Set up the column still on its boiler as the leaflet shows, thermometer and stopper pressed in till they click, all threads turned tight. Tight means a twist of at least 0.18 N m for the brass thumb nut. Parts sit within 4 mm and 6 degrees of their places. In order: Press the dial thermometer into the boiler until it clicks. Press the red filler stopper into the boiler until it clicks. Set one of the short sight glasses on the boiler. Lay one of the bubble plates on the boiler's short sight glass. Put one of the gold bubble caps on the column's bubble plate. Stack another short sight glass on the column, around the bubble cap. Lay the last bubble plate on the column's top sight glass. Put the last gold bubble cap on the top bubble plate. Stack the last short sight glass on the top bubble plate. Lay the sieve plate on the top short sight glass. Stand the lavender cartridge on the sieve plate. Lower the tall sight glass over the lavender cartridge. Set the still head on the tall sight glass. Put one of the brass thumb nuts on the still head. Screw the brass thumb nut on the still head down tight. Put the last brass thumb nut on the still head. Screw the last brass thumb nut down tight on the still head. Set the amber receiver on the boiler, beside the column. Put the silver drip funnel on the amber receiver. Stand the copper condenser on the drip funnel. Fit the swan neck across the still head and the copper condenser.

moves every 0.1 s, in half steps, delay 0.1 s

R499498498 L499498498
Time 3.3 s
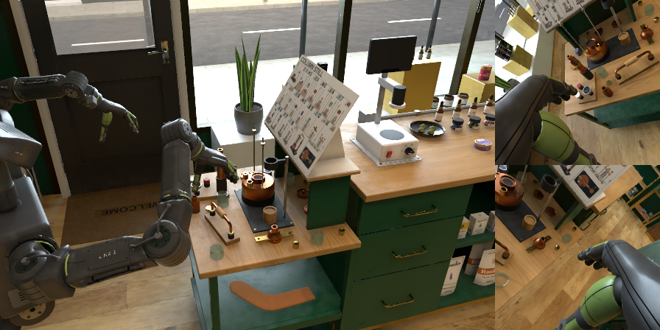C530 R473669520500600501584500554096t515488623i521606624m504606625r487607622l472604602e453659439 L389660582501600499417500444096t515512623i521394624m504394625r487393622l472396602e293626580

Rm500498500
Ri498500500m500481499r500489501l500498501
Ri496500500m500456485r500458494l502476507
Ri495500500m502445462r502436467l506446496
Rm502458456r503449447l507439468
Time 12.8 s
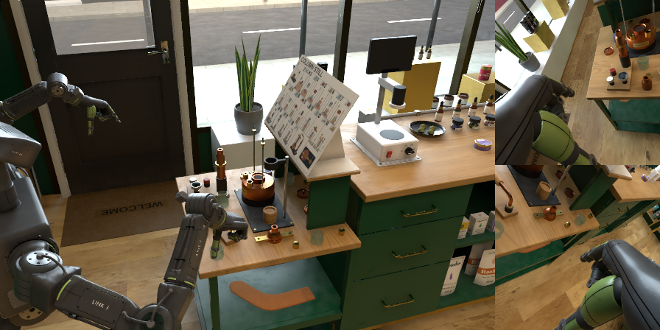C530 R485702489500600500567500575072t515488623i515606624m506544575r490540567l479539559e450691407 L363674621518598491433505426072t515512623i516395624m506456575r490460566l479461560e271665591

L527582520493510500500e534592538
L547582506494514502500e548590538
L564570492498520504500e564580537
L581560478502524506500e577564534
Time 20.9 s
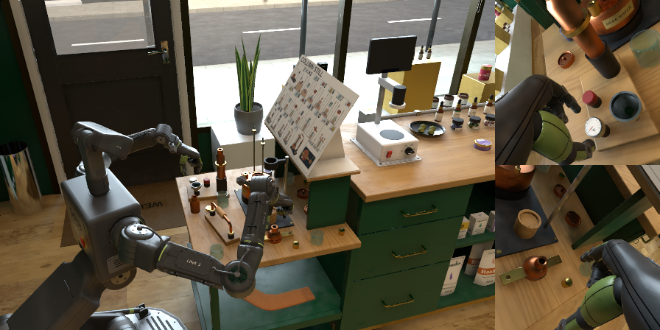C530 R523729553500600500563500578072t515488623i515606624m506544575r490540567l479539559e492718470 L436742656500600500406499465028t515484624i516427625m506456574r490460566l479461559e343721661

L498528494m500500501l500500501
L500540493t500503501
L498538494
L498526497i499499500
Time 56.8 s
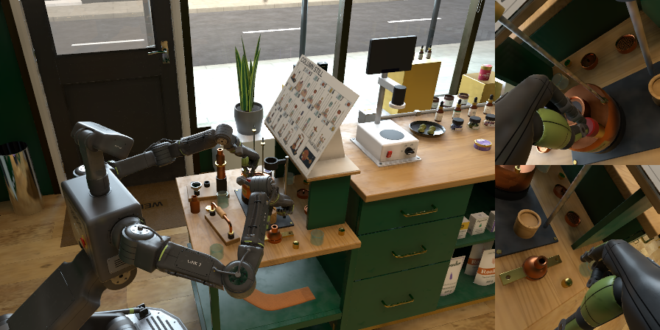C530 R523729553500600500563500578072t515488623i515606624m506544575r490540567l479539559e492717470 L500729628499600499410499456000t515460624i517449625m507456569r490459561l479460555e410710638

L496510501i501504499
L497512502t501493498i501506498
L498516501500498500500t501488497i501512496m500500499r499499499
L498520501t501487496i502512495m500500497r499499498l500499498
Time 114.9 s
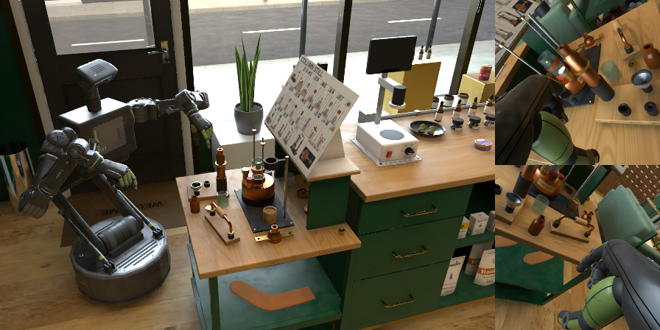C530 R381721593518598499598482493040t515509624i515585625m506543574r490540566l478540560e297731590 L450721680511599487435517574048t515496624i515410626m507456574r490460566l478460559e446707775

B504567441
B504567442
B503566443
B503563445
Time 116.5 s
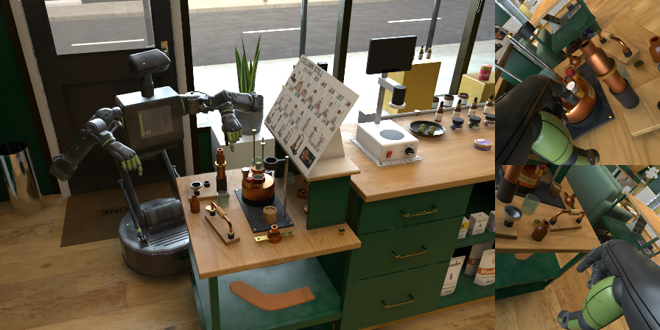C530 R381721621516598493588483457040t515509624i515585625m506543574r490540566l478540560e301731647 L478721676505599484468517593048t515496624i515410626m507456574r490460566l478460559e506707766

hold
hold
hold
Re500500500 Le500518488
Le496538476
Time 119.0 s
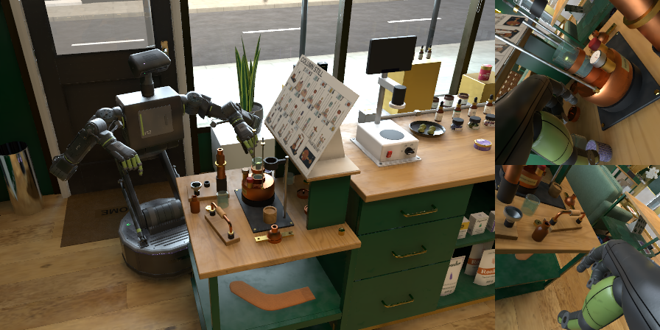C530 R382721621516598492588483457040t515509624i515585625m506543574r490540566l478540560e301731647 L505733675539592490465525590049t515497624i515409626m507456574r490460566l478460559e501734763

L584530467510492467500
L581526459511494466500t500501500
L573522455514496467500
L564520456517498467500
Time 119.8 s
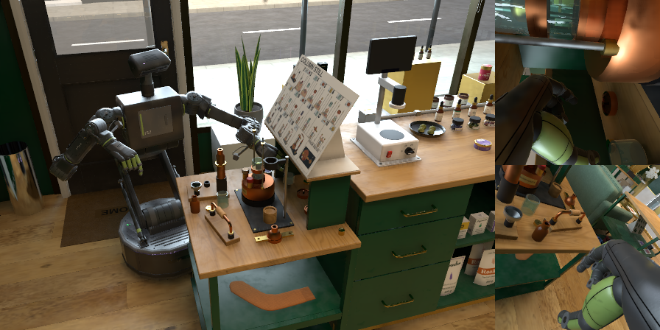C530 R382721621516598492588483457040t515509624i515585625m506543574r490540566l478540560e301731647 L538743660576564509473519595050t515498624i515409626m507456574r490460566l478460559e499735752

L560514471515514486500
L553516468512516492500
L541524468511514498500
L533532469509512503500
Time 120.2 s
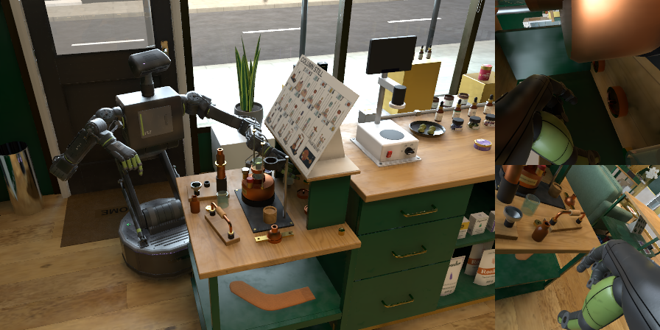C530 R382721621516598492588483457040t515509624i515585625m506543574r490540566l478540560e301731647 L551747654583556508485510598050t515498624i515409626m507456574r490460566l478460559e498733748

L521536474506510506500
L515532479503508505500
L507518488
hold
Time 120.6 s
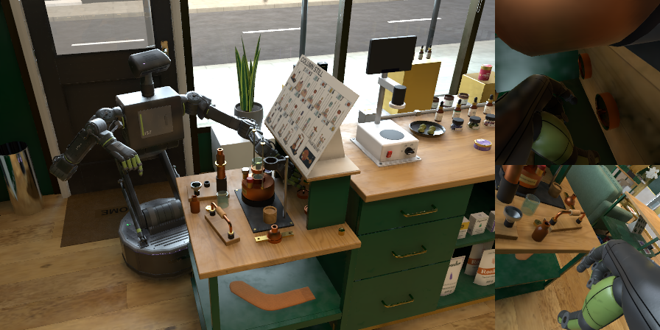C530 R382721621516598492588483457040t515509624i515585625m506543574r490540566l478540560e301731647 L556755649581558505490504599050t515498624i515409626m507456574r490460566l478460559e497733743

hold
hold
L502518496502502503500
L503540491506504506500
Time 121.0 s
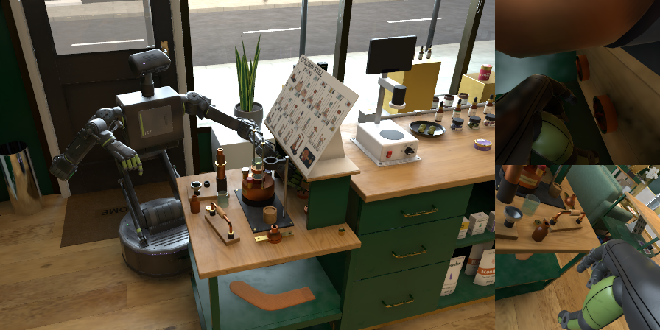C530 R382721621516598492588483457040t515509624i515585625m506543574r490540566l478540560e301731647 L556756648581559505491504600050t515498624i515409626m507456574r490460566l478460559e496734743

L507544488506506506500
L508534490503506505500
L505518497
Le502494496
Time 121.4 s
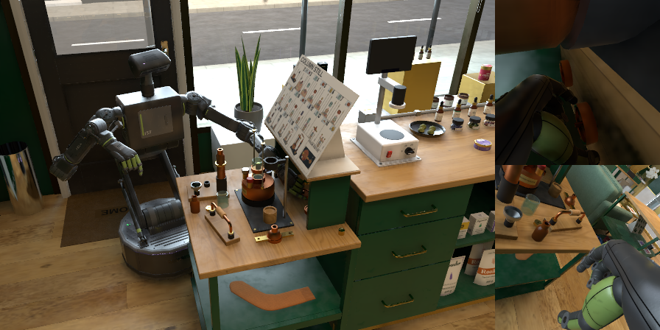C530 R382721621516598492588483457040t515509624i515585625m506543574r490540566l478540560e301731647 L557764646579562504494500600050t515498624i515409626m507456574r490460566l478460559e495735740

hold
Lt500495500i500503500
hold
Lt500495500i500503500
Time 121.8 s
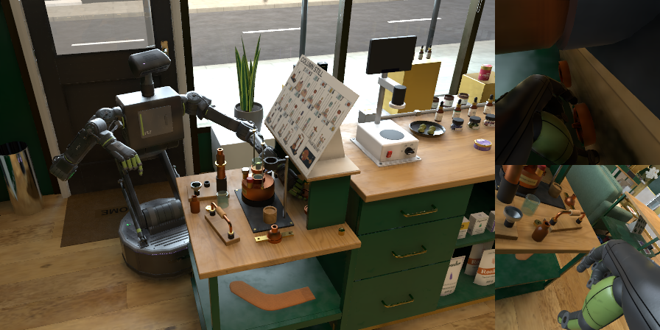C530 R382721621516598492588483457040t515509624i515585625m506543574r490540566l478540560e301731647 L557764646579561504494500600046t515494624i515411626m507456574r490460566l478460559e495734740

Lt500496500i500503500
Lt500496500i500503500
Lt500496500i500503500
Lt500496500i500504500
Lt500496500
Li500504500
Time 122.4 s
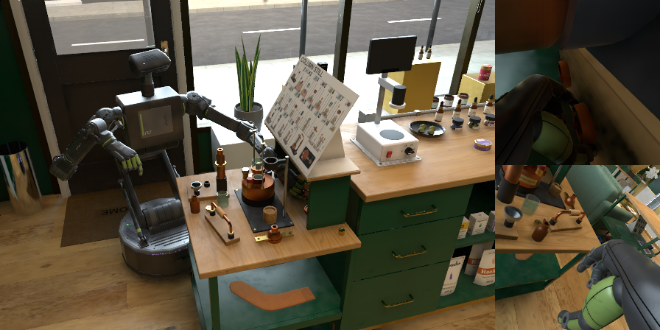C530 R382721621516598492588483457040t515509624i515585625m506543574r490540566l478540560e301731647 L557764646579562504494500600037t515488624i515417626m507456574r490460566l478460559e495734740

Lt500501500i500500499
Lt500493499i500508499m500500499r500500499l501500499
Lt501485498i501515498m500500497r500500497l501500497
Lt501480497i501519498
Li502519498m500500497r500500497
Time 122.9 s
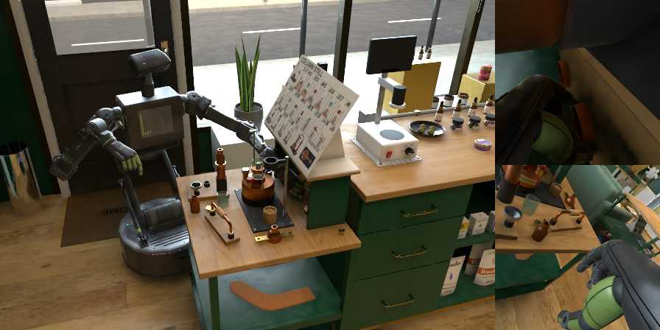C530 R382721621516598492588483457040t515509624i515585625m506543574r490540566l478540560e301731647 L557764646579562504494500600035t515487624i515418625m507456572r490460564l479460557e495734740

Lt501478497i502522497m500500497r500500497l501500498
Lm500500497l501499498
Lm500500497r500500497l500500498
L499494503i502521497m500500497r500499497l500500498
L494476506499498498500
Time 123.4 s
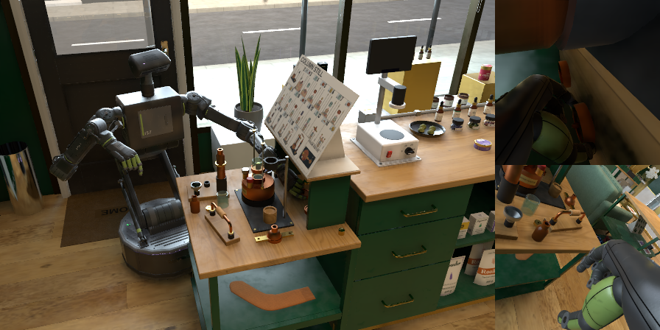C530 R382721621516598492588483457040t515509624i515585625m506543574r490540566l478540560e301731647 L557764646579562504494500600034t515486624i515419625m507456568r490460561l479460555e495734740

L487456513499496496500m500500497r500499497l500499498
L474442526498492494500
L462436537497488492500
L449436543496488493500m500499498r500499499l500499499
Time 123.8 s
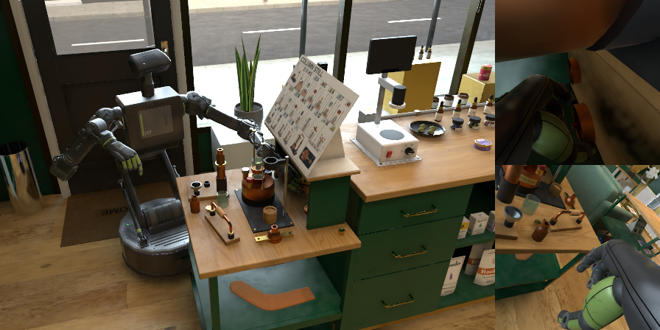C530 R382721621516598493588483457040t515509624i515585625m506543574r490540566l478540560e301731647 L554755650581559507490502599034t515486624i515419625m507456564r490459557l478459552e498733746

L440440544495492496500
L432446542493494497500
L429454541493496500500r500499499
L426456544493500504500
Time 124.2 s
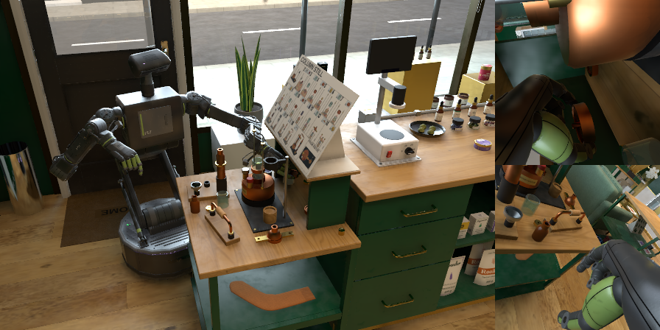C530 R382721621516598492588483457040t515509624i515585625m506543574r490540566l478540560e301731647 L543744658582557509485506599034t515486624i515419625m507455563r490458557l478458551e500732752

L421456547493504507500
L420458550493508507500e511486538
L422458548492508505500e511482538
L420454545492510505500
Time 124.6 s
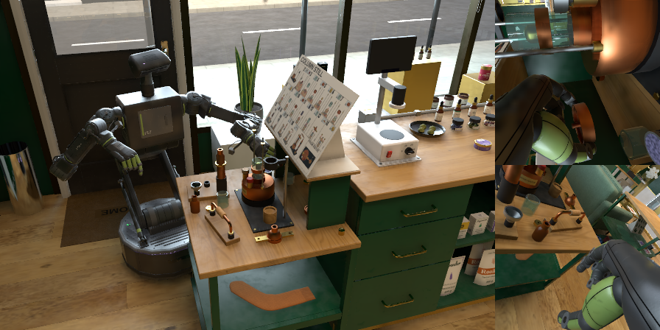C530 R382721621516598493588483457040t515509624i515585625m506543574r490540566l478540560e301731647 L524735669580560502489512599034t515486624i515419625m507455563r490457556l478458551e502730762

L414452537494512506500
L411450517497510507500
L409448495496510505500
L414448470498508504500
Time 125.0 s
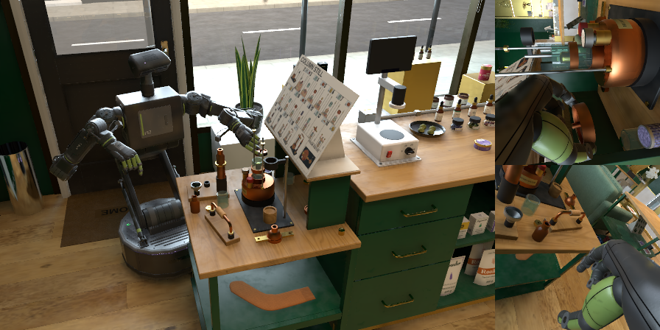C530 R382721621516598492588483457040t515509624i515585625m506543574r490540566l478540560e301731647 L506725674577563493496517599034t515486624i515419625m507455563r490457556l478458551e502728759

L422448450501506502500
L436450432503502501500
L454454418504498499500
L478460407507492500500
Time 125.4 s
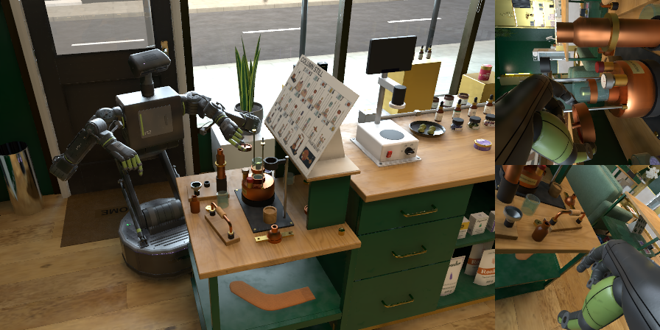C530 R382721621516598492588483457040t515509624i515585625m506543574r490540566l478540560e301731647 L491715661576564491499516599034t515486624i515419625m507455563r490457556l478458551e496723735

L501464406509484499500
L521476429508482497500
L532488453508482497500
L539494468508482497500
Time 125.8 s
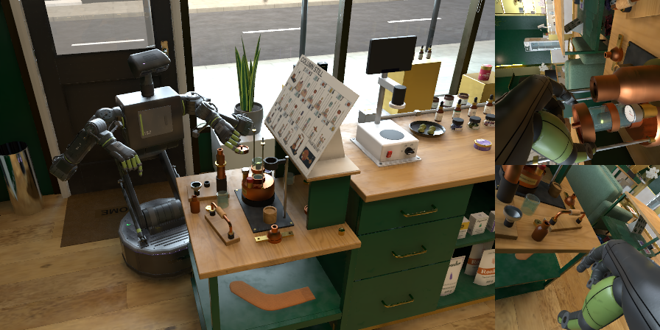C530 R381721621516598493588483457040t515509624i515585625m506543574r490540566l478540560e301731647 L492709644577563504487509599034t515486624i515419625m507455563r490457556l478458551e488715720

L541498471508482497500
L550506477506482498500e489482486
L556516487507482500500
L547520496504486499500
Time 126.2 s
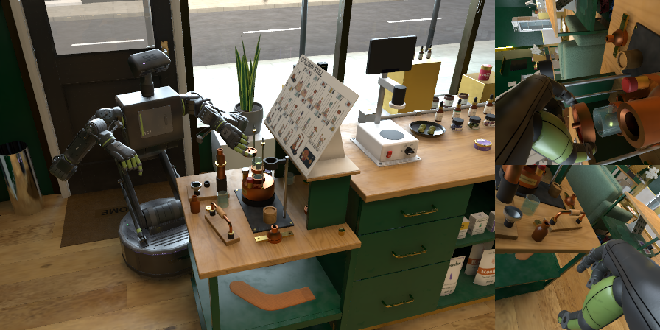C530 R381721621516598493588483457040t515509624i515585625m506543574r490540566l478540560e301731647 L501709639576562519474503596034t515486624i515419625m507455563r490457556l478458551e484711716

L531520499503492501500
L514510503
L505502504
hold
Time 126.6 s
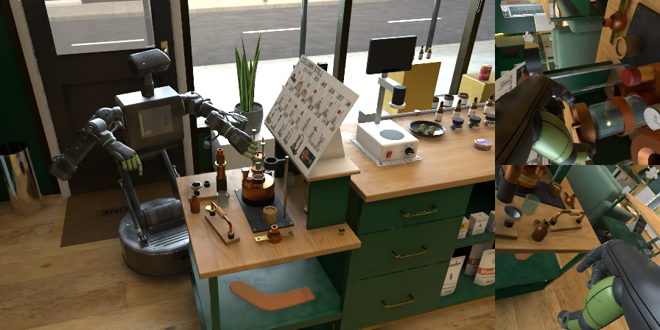C530 R382721621516598493588483457040t515509624i515585625m506543574r490540566l478540560e301731647 L507713639575562525468500595034t515486624i515419625m507455563r490457556l478458551e484712716

hold
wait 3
L502498503
hold
hold
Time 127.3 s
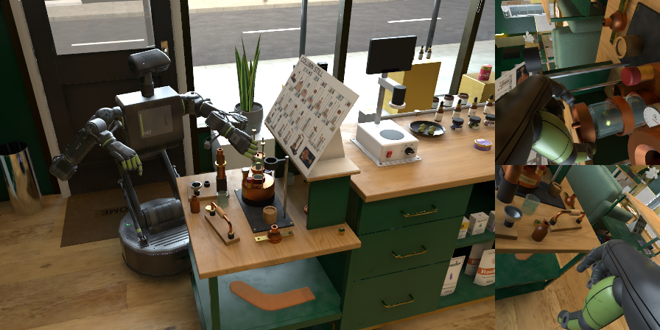C530 R381721621516598493588483457040t515509624i515585625m506543574r490540566l478540560e301731647 L507713639575562525469500595034t515486624i515419625m507455563r490457556l478458551e484712716

hold
L499498503
L499500503499500498500
L501504502
L501506502
L499506503
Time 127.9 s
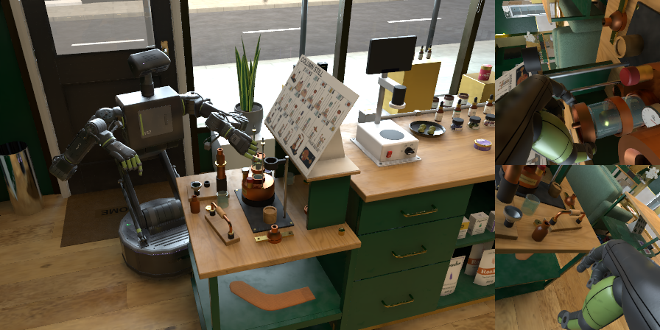C530 R382721621516598493588483457040t515509624i515585625m506543574r490540566l478540560e301731647 L507714639575561524469501595034t515486624i515419625m507455563r490457556l478458551e485713716

L499508503
L499508503
L501508502
L501506502
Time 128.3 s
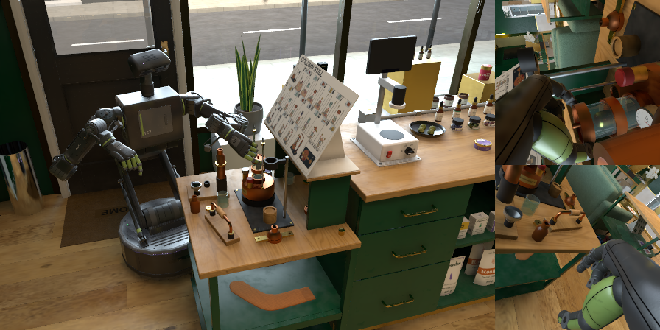C530 R382721621516598493588483457040t515509624i515585625m506543574r490540566l478540560e301731647 L507716639575561524469501595034t515486624i515419625m507455563r490457556l478458551e485714717

L499506503
L499508503
L501510502
L501496502
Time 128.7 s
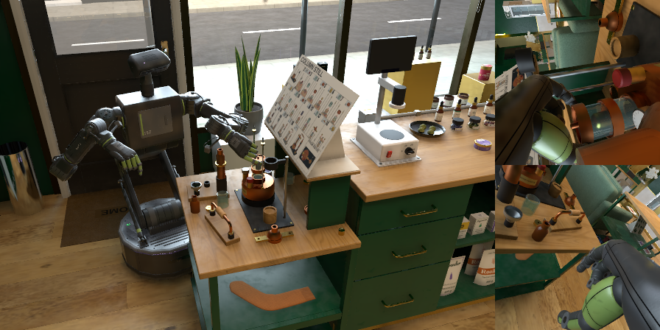C530 R381721621516598492588483457040t515509624i515585625m506543574r490540566l478540560e301731647 L507717639575561524469501595034t513486624i514419625m507455563r490457556l478458551e485715717

hold
hold
hold
hold
hold
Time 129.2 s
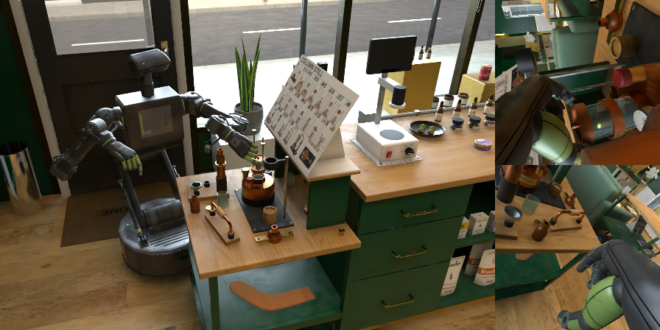C530 R382721621516598493588483457040t515509624i515585625m506543574r490540566l478540560e301731647 L507717639575561524469501595034t514486624i515419625m507455563r490457556l478458551e485715717

R487496494500508500500 Lt503479496
R474496486500518500500 Lt502484498i501516498
R463496479500524500500 Lt501494500i501506500
R458498475498528501500 L499496503t500501500i500499500
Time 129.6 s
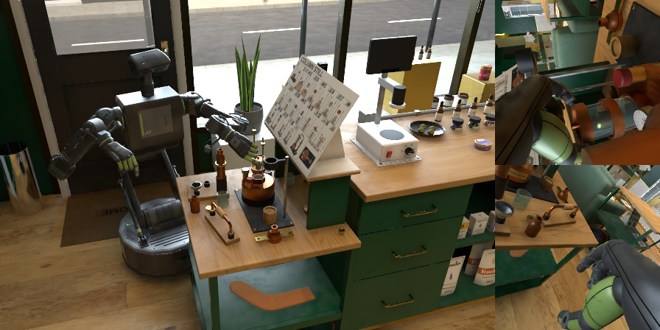C530 R377721618515598491583483447040t515509624i515585625m506543574r490540566l478540560e297730648 L507717639575561524469501595035t515487624i515418625m507455563r490457556l478458551e485715717

R456496473498530501500 L488484500499506503500t500503500i500497500
R456496473500530500500 L475470497497512507500t500505500i500495500
R459496477500528500500 L460454500495518510500t500510500i500491500m500501505r500500503l501502502
R466496481500524500500 L453450504494524513500t500508500i500494500m500501506r500501504l500501503
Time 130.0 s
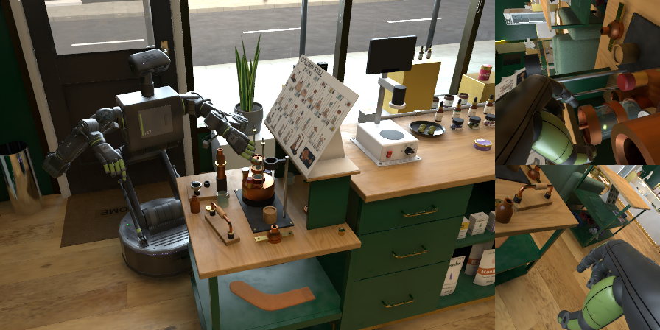C530 R367721612513598488570483431040t515509624i515585625m506543574r490540566l478540560e291729651 L502712638574565517476501597043t515492625i515412625m507455564r490457557l478459552e485713716

R474496486498518501500 L450454518494528516500t501504500i500498500m500500506r500502507l501502506
R481496489498514501500 L454466535494530520500t501496500i500505500m500501508r500502508l500501507
R491496497 L461482549497532521500t500494500m500501505r500501505l501501505
R498498501500502500500 L467496562498532523500t500497500i500504500m500500504r500500503
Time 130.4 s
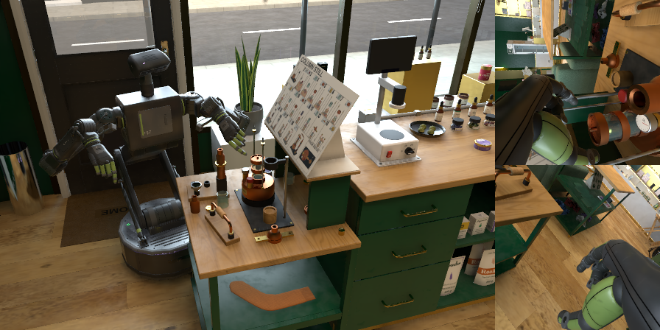C530 R363720609511598486562482424040t515509624i515585625m506543574r490540566l478540560e289728652 L491705643567575498498504600043t515493625i515413625m507457573r490460565l479461559e488713721

L472508571500532522500t500496500i500505500
L475516576501532521500t500497500i500505500
L476522580503532522500t500497500i500505500
L477524582504532521500t500492500i500505500e532530572
